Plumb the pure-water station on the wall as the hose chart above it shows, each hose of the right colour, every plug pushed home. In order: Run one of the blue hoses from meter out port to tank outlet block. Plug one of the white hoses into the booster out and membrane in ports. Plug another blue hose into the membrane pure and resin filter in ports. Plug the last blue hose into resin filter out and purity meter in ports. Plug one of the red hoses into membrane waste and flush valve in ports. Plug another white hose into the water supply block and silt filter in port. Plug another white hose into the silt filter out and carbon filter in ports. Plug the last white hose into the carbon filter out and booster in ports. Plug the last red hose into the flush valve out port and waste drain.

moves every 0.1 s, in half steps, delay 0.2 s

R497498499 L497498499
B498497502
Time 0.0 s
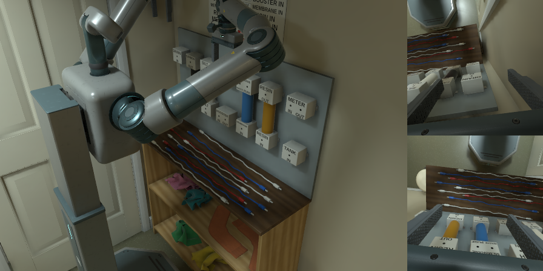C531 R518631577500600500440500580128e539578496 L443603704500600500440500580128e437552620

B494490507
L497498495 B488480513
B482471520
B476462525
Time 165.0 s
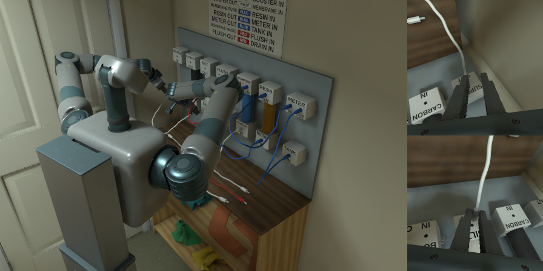C531 R485708652531571564441462571014e518633549 L435694692521572566432462563024e344631614

R507498503 L364494445498456501500
R508498502 L375496448501458502500
R512498504 L390498452501464502500
R512498504 L419498464501472502500
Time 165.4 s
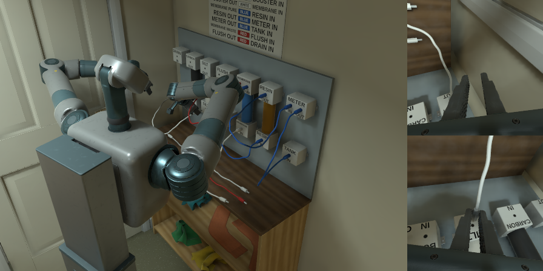C531 R486708653531571564441462571014e519633549 L413693684506573569419463546024e331636608

R510498505 L449498476498482501500
R507498503 L472498487
hold
hold
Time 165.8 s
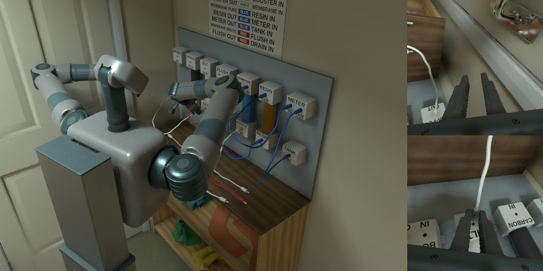C531 R488708654531571564441462571014e519634549 L403694680497573569415463536024e325639604

hold
hold
L501496497
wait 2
R501496494
hold
L501496497
hold
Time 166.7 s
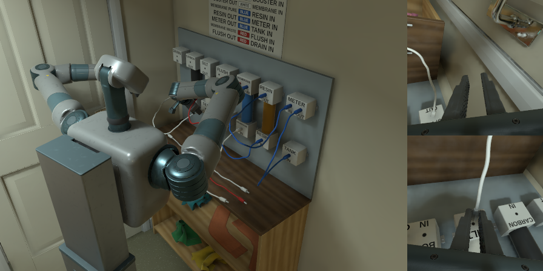C531 R488708654531570564441462571014e519634549 L402694680496573568414462535024e325639604

hold
R504496502
R507496507
R512496511
R516498514
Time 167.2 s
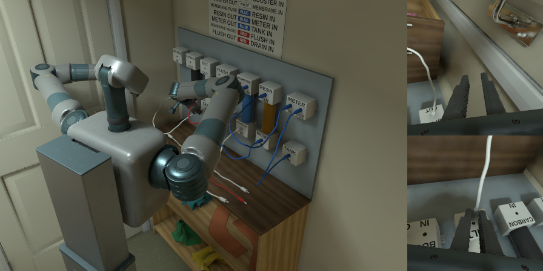C531 R488708654531571564441462571014e519634549 L402693680496573568414462535024e325639604

R518498512
R519498511
R519496511
R517496511
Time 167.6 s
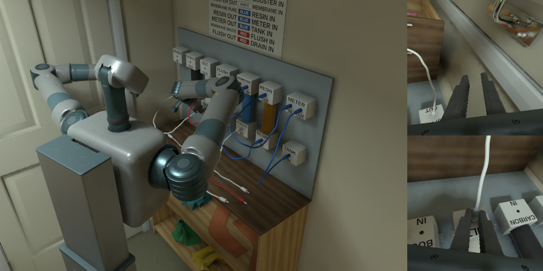C531 R491708657531571563441462571014e519635549 L402693680496573568414462535024e325639604

R515496509
hold
hold
hold
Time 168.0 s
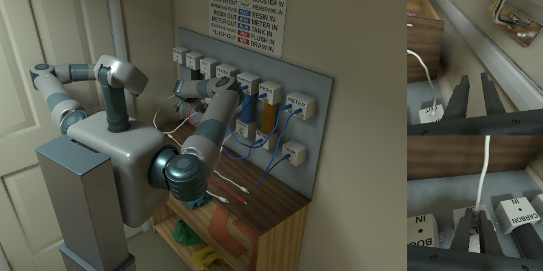C531 R492708658531571563441463571014e519635549 L402693680496573568414462535024e325639604

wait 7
R515496505503502498500
R523496509502502496500
R529494512504502495500
R535494513504504495500
R535494513
